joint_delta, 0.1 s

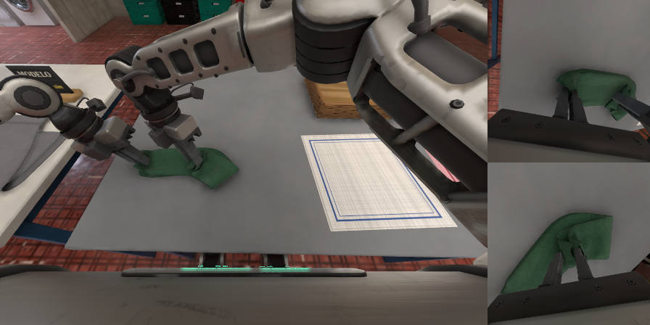R joints 102 -22 -112 64 -62 86 -70, 354 130 834, -13 -22 -97, -50 -83 25, 24. L joints 106 79 -118 120 103 -63 39, 354 267 820, 3 -37 -93, 7 -93 37, 5. Torso joints 312. Base. Head 0 56. Camera 111 0 1172, 56 0 -83, 0 -100 0

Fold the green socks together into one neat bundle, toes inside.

R552551534571508483560500 L500500500500500501500499 B500500500 E500499
